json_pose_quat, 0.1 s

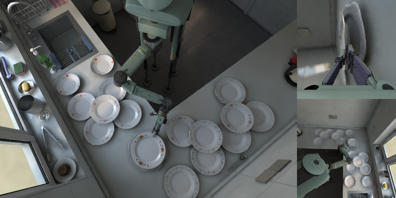R 816 240 860, 94 -4 -33, -33 1 -94, 4. Base. Camera 942 307 2053, -28 -16 -95, -37 93 -5
{"arm": {"position": [0.816, 0.240, 0.860], "rotation": [0.401, -0.566, 0.588, -0.416], "gripper": 0.004}, "base": [0.000, 0.000, 0.000]}

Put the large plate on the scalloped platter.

{"arm": {"position": [0.816, 0.240, 0.857], "rotation": [0.407, -0.562, 0.584, -0.421], "gripper": 0.000}}
